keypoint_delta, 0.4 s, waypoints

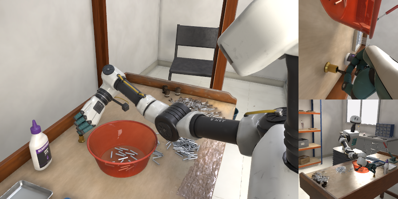R -253 550 762, -77 63 -10, 13 0 -99, 0, tips 18 37 106, 19 52 108, 6 44 68, -10 41 60, -21 40 55. Camera 600, 1 48 88, 100 -3 0

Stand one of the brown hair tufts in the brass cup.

R502507500499500505500500496t500503499i500498499m500500500r500500500l500500500
